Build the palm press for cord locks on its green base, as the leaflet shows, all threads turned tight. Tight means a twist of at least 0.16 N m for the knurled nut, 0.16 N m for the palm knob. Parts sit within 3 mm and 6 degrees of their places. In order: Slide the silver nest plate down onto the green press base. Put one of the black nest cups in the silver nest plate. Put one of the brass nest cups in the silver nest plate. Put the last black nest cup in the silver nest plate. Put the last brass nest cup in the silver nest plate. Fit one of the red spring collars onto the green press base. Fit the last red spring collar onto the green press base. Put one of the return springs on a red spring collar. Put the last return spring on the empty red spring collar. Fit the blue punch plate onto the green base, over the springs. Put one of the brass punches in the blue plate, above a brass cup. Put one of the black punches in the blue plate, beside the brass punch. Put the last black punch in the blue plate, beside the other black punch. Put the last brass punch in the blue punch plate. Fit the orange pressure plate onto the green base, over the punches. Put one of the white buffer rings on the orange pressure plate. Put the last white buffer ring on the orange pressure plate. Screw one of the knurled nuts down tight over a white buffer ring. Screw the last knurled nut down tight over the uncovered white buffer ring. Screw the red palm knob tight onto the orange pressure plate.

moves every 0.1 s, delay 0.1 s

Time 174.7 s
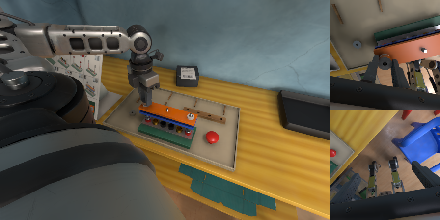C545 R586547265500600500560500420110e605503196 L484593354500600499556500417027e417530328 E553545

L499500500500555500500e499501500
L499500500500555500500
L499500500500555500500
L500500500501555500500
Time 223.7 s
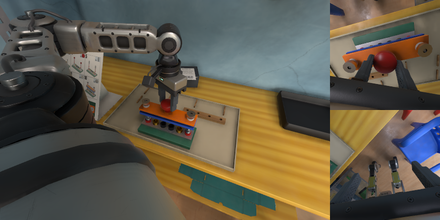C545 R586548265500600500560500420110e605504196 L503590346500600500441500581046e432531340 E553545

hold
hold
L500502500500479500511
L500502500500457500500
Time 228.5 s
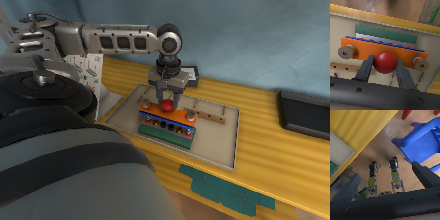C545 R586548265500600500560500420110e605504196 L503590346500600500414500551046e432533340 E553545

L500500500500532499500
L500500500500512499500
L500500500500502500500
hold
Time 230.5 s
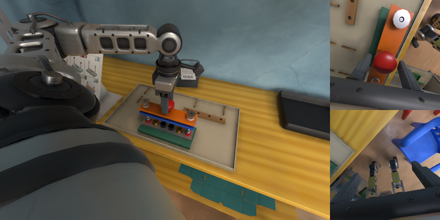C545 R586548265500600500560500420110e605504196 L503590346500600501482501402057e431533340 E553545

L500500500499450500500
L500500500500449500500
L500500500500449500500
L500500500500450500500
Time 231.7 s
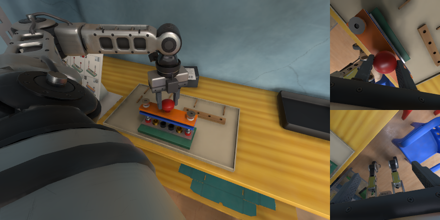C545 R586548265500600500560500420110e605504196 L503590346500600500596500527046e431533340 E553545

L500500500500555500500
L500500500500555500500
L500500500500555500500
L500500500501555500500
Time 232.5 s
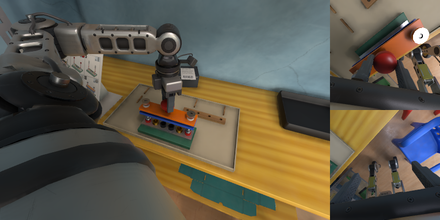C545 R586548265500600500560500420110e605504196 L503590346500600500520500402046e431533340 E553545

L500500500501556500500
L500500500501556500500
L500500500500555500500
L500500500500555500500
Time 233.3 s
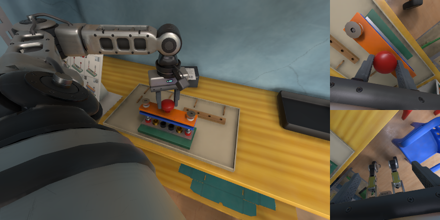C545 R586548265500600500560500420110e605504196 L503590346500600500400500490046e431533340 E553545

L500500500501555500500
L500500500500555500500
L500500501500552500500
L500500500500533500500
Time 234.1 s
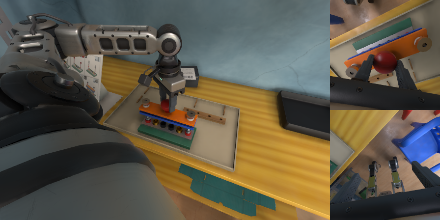C545 R586548265500600500560500420110e605504196 L503590346500600501448499586046e431533340 E553545

L500500500500454499500
L500500500499445500500
L501500500499445500500
L500500500500445500500
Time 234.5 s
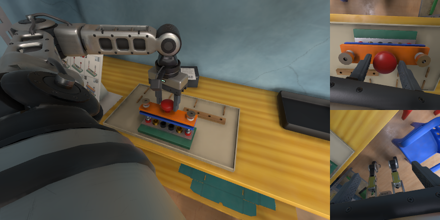C545 R586548265500600500560500420110e605504196 L503590346500600500411500546057e431533340 E553545

L500500500500445500500
L500500500500445500500
L500500500500445500500
L500500500500445500500
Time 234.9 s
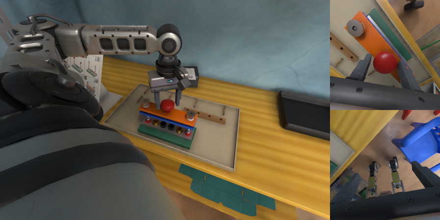C545 R586548265500600500560500420110e605504196 L503590346500600500406500465057e431534340 E553545

L500500500500445499500
L500500500500445499500
L500500500499445500500
L500500500499445500500
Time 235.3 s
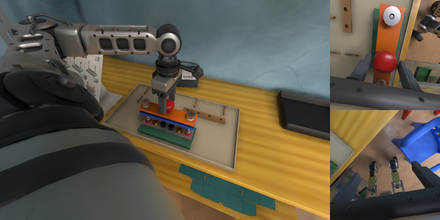C545 R586548265500600500560500420110e605504196 L503590346500600501463501407057e431533339 E553545

L500500500500445500500
L500500500500445500500
L500500500500445500500
L500500500500445500500
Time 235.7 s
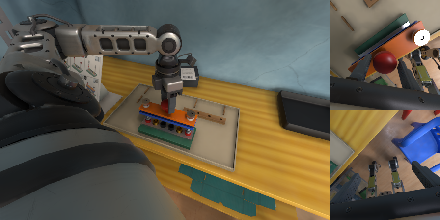C545 R586548265500600500560500420110e605504196 L503590346500600500544500410057e431534340 E553545

L500500500500445499500
L500500500500445499500
L500500500499445500500
L500500500499445500500
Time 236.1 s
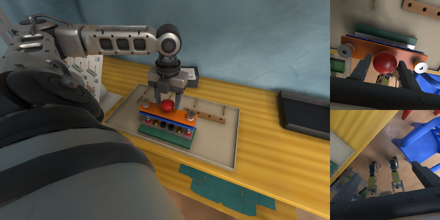C545 R586548265500600500560500420110e605504196 L503590346500600501596500473057e431534340 E553545

L500500500500452500479
L500500500500491500500
L500500500500533500500
L500501500500552500500
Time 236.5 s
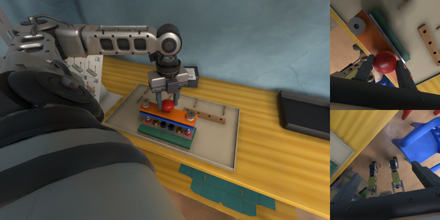C545 R586548265500600500560500420110e605504196 L503590346500600500596500526046e431534340 E553545

L500501500500555500500
L500500500500555500500
L500500500500555500500
L500500500500555500500
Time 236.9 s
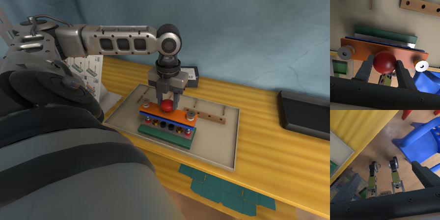C545 R586548265500600500560500420110e605504196 L503590346500600500586500449046e431534340 E553545

L500500500501555500500
L500500500501555500500
L500500500500556500500
L500501500500556501500
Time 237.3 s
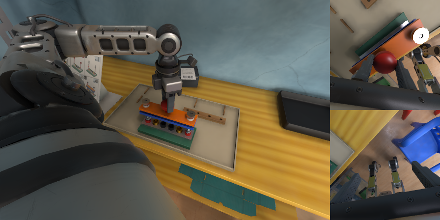C545 R586548265500600500560500420110e605504196 L503590346500600500520500402046e431534340 E553545

L500501500500555500500
L500500500500555500500
L500500500501555500500
L500501500501555500500
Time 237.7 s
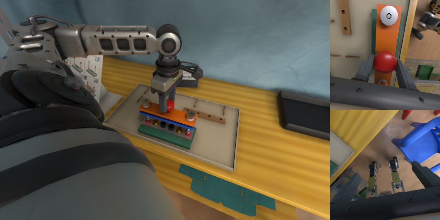C545 R586548265500600500560500420110e605504196 L503590346500600500440500420046e431534340 E553545

L500501500500555500500
L500500500500555500500
L500500500500555500500
L500500500500556500500
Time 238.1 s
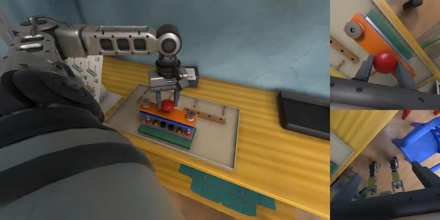C545 R586548265500600500560500420110e605504196 L503590346500600500400500491046e431534340 E553545

L500500500500556500500
L500500500500555500500
L500500500500551500500
L500500500500532499500
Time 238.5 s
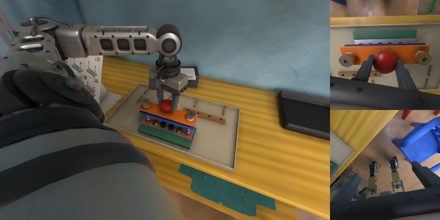C545 R586548265500600500560500420110e605504196 L503590346500600500427500568046e431534340 E553545

L500500500500511499500
L500500500500502500500
hold
hold
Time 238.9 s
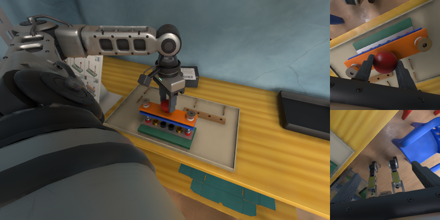C545 R586548265500600500560500420110e605504196 L503590346500600500449500586046e431534340 E553545

L500500500500478500511
L500500500500457500500
L500500500500450499500
L500500500500450499500
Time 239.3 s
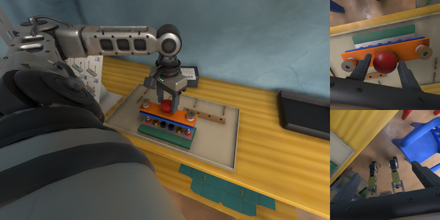C545 R586548265500600500560500420110e605504196 L503590346500600500424500566057e431534340 E553545

L500500500500450500500
L500500500500449500500
L500500500500449500500
L500500500499450500500
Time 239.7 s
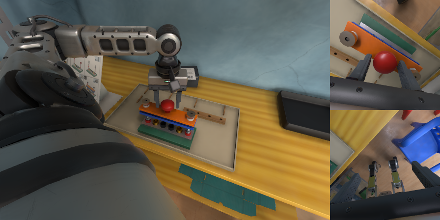C545 R586548265500600500560500420110e605504196 L503590346500600501400500495057e431534339 E553545

L500500500499450500500
L500500500500449500500
L500500500500449500500
L500500500500450500500
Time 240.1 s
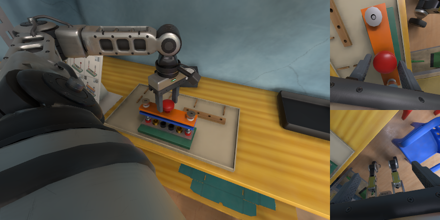C545 R586548265500600500560500420110e605504196 L503590346500600500432500427057e431534339 E553545

L500501500500450500500
L500501500500449499500
L500500500500449499500
L500499500500450500500
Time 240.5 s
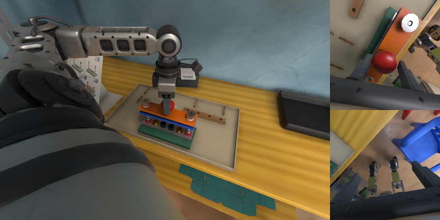C545 R586548265500600500560500420110e605504196 L503590346500600500502500400057e431534339 E553545

L500500500499450500500
L500500500499449500500
L500500500500449500500
L500500500500450500500
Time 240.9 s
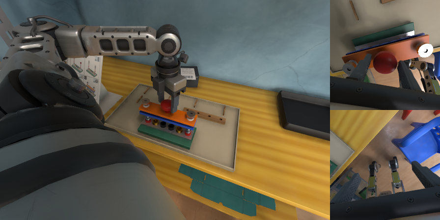C545 R586548265500600500560500420110e605504196 L503590346500600500571500429057e431534339 E553545

L500500500500450500500
L500500500500449499500
L500500500500449499500
L500500500500457500479
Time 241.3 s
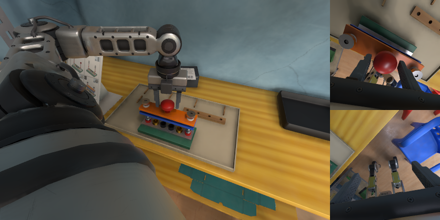C545 R586548265500600500560500420110e605504196 L503590346500600500600500498057e431534339 E553545

L500500500500494500500
L500500500500534500500
L500500500500552500500
L500500500500555500500
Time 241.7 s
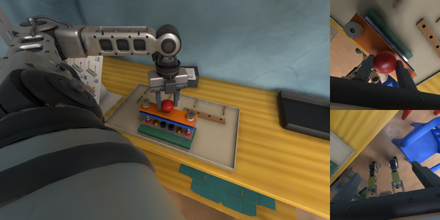C545 R586548265500600500560500420110e605504196 L503590346500600500600500509046e431534339 E553545

L500500500500555500500
L500500500500555500500
L500500500500555500500
L500500500501556500500
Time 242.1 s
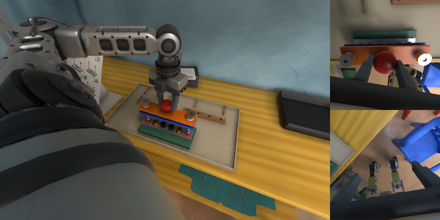C545 R586548265500600500560500420110e605504196 L503590346500600500574500432046e431534339 E553545

L500500500501556500500
L500500500500555501500
L500500500500555501500
L500500500501555500500
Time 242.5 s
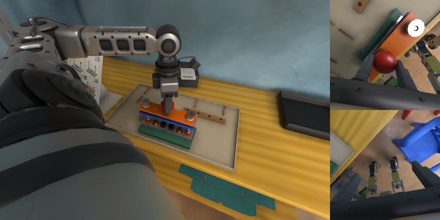C545 R586548265500600500560500420110e605504196 L503590346500600500499500400046e431535339 E553545

L500500500501555500500
L500500500500555500500
L500500500500555500500
L500500500500555500500
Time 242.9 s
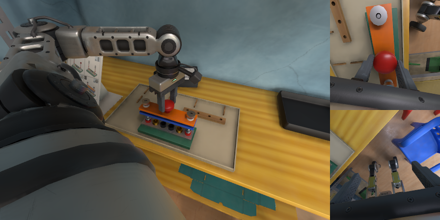C545 R586548265500600500560500420110e605504196 L503590346500600500425500434046e431535339 E553545

L500500500500556500500
L500500500500556500500
L500500500500555500500
L500500500500555500500
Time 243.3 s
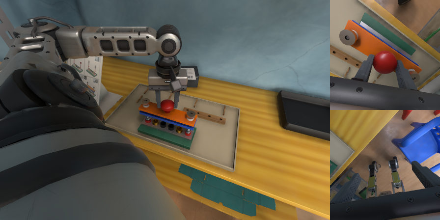C545 R586548265500600500560500420110e605504196 L503590346500600500401500512046e431535339 E553545

L500500500500555500500
L500500500500551500500
L500500500500532499500
L500500500500512499500
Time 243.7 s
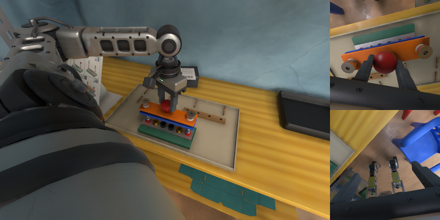C545 R586548265500600500560500420110e605504196 L503590346500600500440500580046e431535340 E553545

L500500500500502500500
hold
hold
L500500500500478500511
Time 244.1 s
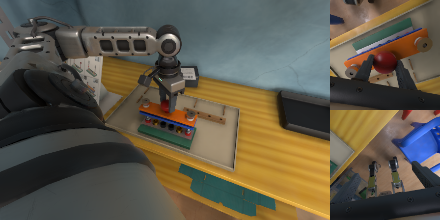C545 R586548265500600500560500420110e605504196 L503590346500600500449500586046e431535339 E553545

L500500500500457500500
L500500500500450499500
L500500500500450499500
L500500500500450500500
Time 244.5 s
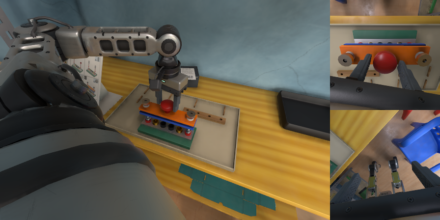C545 R586548265500600500560500420110e605504196 L503590346500600500413500550057e431535339 E553545

L500500500499449500500
L500500500499449500500
L500500500500450500500
L500500500500450500500
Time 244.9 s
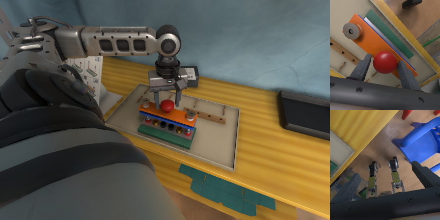C545 R586548265500600500560500420110e605504196 L503590346500600500403500475057e431535339 E553545

L500500500500449500500
L500500500500449500500
L500500500500450500500
L500500500500450500500
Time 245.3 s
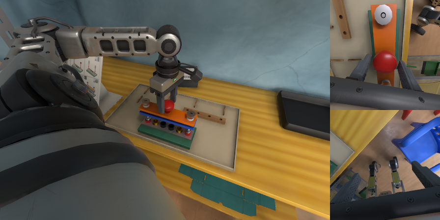C545 R586548265500600500560500420110e605504196 L503590346500600500447500415057e431535339 E553545

L500500500500449499500
L500500500500449499500
L500500500499450500500
L500500500499450500500
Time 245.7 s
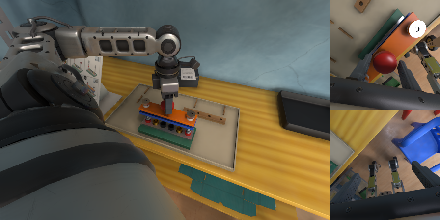C545 R586548265500600500560500420110e605504196 L503590346500600501521501402057e431535339 E553545

L500500500500450500500
L500500500500449500500
L500500500500449500500e500497501
L500500500500450500500
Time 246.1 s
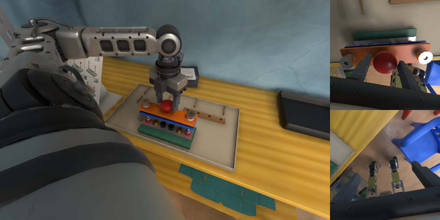C545 R586548265500600500560500420110e605504196 L503590346500600500583500444057e431535339 E553545

L500500500500450499500
L500501500500449499500
L500500500500457500479
L500500500500494500500
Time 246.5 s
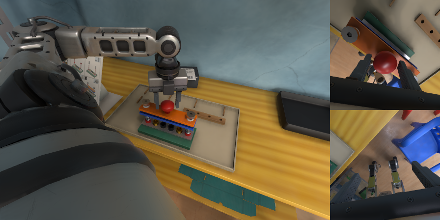C545 R586549265500600500560500420110e606504196 L503591346500600500598500518057e431535339 E553545

L500500500500534500500
L500500500500552500500
L500500500500555500500
L500500500500555500500
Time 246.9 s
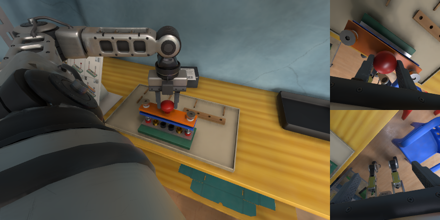C545 R586549265500600500560500420110e606504196 L503591346500600500599500488046e431535339 E553545

L500500500500555500500
L500500500500555500500
L500500500501555500500
L500500500501555500500
